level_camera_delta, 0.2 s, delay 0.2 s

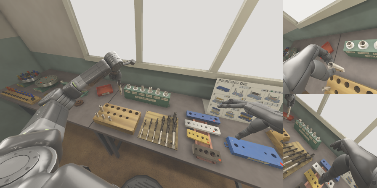R 337 311 206, -18 93 33, -13 -36 92, 96, tips 15 -12 123, 21 106 124, 4 106 125, -13 107 122, -28 104 102. L -159 375 552, 0 100 -1, 38 -1 -93, 15, tips 15 -31 124, 24 -60 125, 7 -61 125, -10 -42 56, -22 -41 51. Base. Head 21 41. Camera 625, 0 66 76, 100 0 0

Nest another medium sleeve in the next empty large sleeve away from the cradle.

R501500500500500500500 L570497576502492500486t502480493i498511496m499510496r500500500l500500500 B500500500 E500500
